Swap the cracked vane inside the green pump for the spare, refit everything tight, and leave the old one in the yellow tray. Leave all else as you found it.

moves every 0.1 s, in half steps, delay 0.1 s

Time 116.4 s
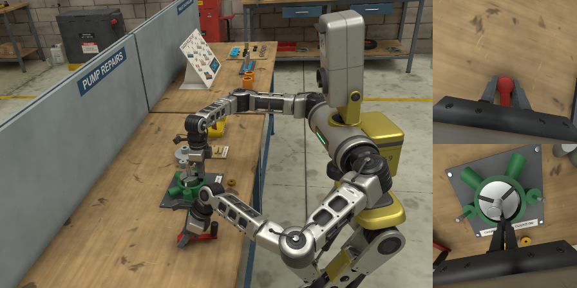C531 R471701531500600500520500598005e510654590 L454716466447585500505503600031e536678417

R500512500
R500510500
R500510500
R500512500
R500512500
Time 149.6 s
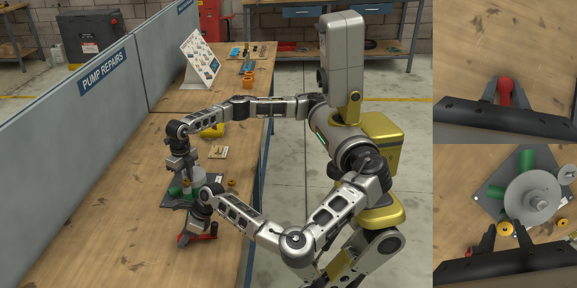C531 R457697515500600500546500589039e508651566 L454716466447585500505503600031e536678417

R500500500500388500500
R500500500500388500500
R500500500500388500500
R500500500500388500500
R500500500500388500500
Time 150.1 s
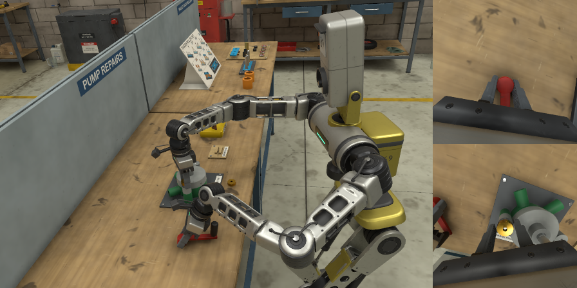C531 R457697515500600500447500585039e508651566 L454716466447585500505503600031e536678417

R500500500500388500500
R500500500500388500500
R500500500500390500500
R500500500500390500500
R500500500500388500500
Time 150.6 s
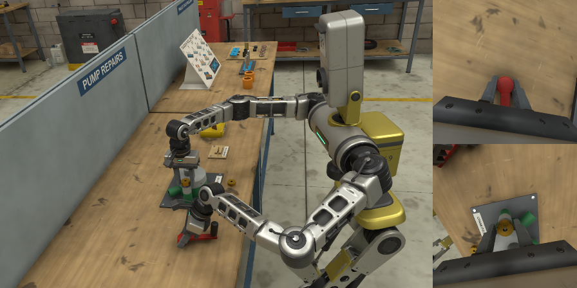C531 R457697515500600500400500508039e508651566 L454716466447585500505503600031e536678417

R500500500500388500500
R500500500500388500500
R500500500500388500500
R500500500500388500500
R500500500500388500500
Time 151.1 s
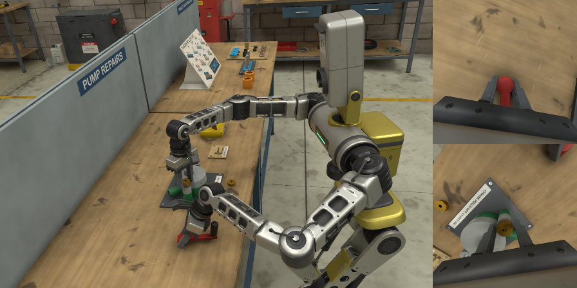C531 R457697515500600500452500412039e508650566 L454716466447585500505503600031e536678417

R500500500500388500500
R500500500500388500500
R500500500500390500500
R500500500500396500500
R500500500500434500500
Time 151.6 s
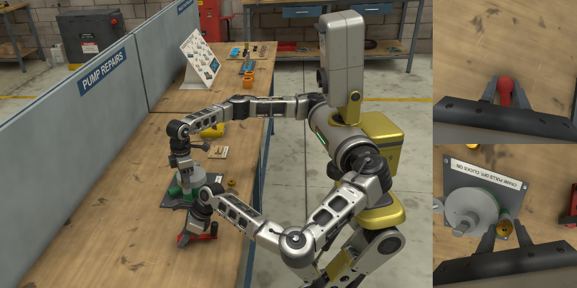C531 R457697515500600500549500413039e508650566 L454716466447585500505503600031e536678417

hold
hold
R500500500500500500461
hold
hold
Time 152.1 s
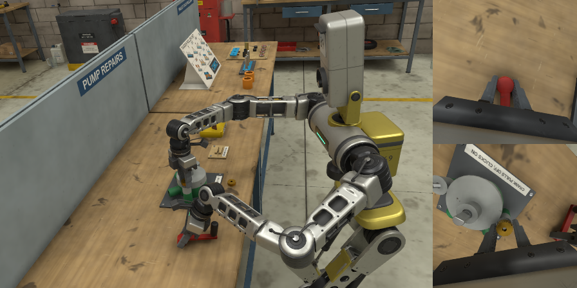C531 R457697515500600500558500419031e508651566 L454716466447585500505503600031e536678417

hold
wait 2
R500500500500546498500
R500500500500592498500
R500500500500610500500
R500500498500612500500
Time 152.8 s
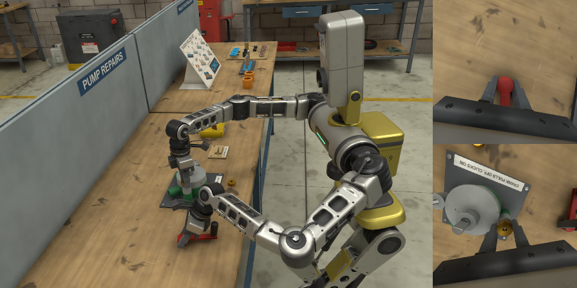C531 R457697515500600500519500402031e508650566 L454716466447585500505503600031e536678417

R500500498500612500500
R500500498500612500500
R500500498500612500500
R500500498500612500500
R500500498500610500500
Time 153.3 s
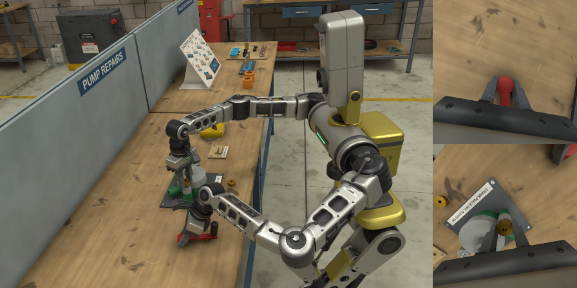C531 R457697515500600500425500434030e508650566 L454716466447585500505503600031e536678417

R500500498500610500500
R500500498500612500500
R500500498500612500500
R500500498500612500500
R500500498500612500500
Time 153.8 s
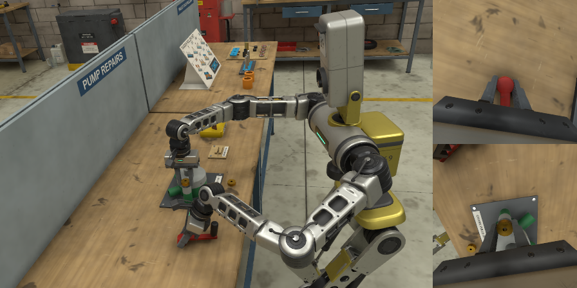C531 R457697515500600500402500521030e508650566 L454716466447585500505503600031e536678417

R500500498500612500500
R500500498500612500500
R500500498500612500500
R500500498500610500500e498508496
R500500498500610500500
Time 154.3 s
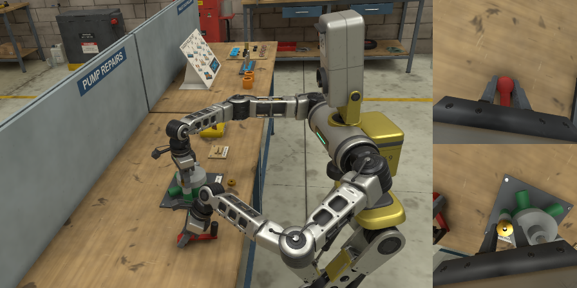C531 R457697515500600500469500595030e508650566 L454716466447585500505503600031e536678417

R500500498500612500500
R500500498500612500500
R500500498500612500500
R500500498500612500500
R500500498500612500500
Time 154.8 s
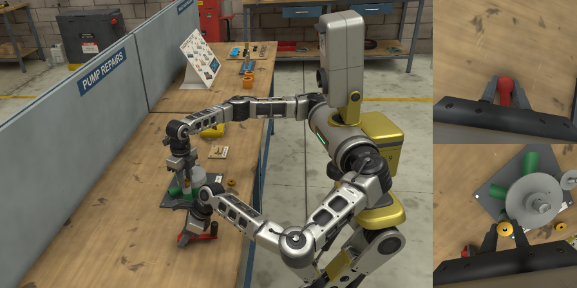C531 R457697515500600500566500575030e508652566 L454716466447585500505503600031e536678417

R500500498500612500500
R500500498500612500500
R500500498500610500500
R500500498500604500510
R500500498500566500509
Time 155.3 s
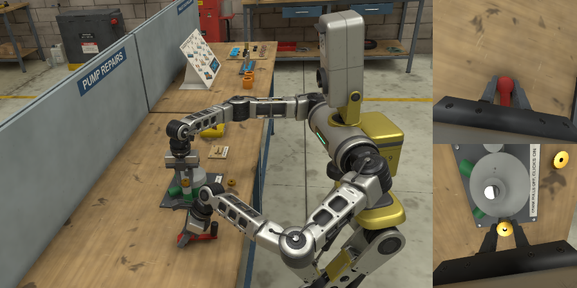C531 R457697515500600500596500472030e508652566 L454716466447585500505503600031e536678417

R500500500500524500500
hold
R500500502500492500500
R500500500500454500500
R500500500500412500500
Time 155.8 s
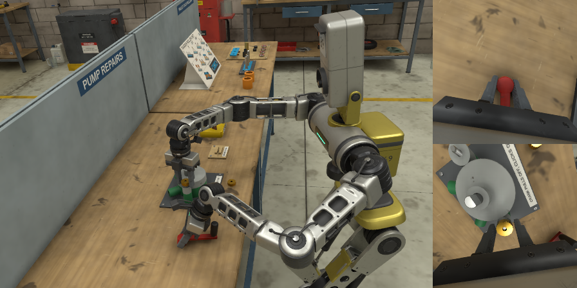C531 R457697515500600500591500459039e508652566 L454716466447585500505503600031e536678417

R500500500500392500500
R500500500500388500500
R500500500500388500500
R500500500500388500500
R500500500500388500500
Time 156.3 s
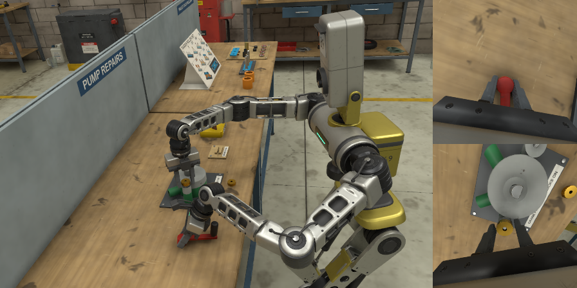C531 R457697515500600500589500546039e508651566 L454716466447585500505503600031e536678417

R500500500500388500500
R500500500500388500500
R498500500500390500500
R498500500500390500500
R500500500500388500500
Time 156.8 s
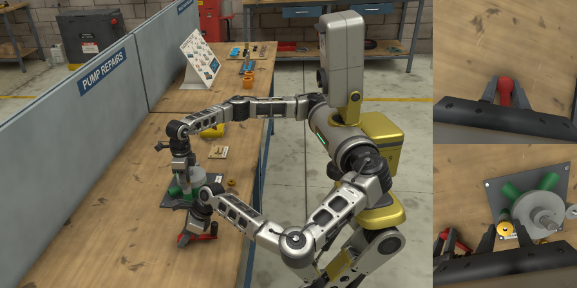C531 R457697515500600500506500600039e508651566 L454716466447585500505503600031e536678417

R500500500500388500500
R500500500500388500500
R500500500500388500500
R500500500500388500500
R500500500498388500500
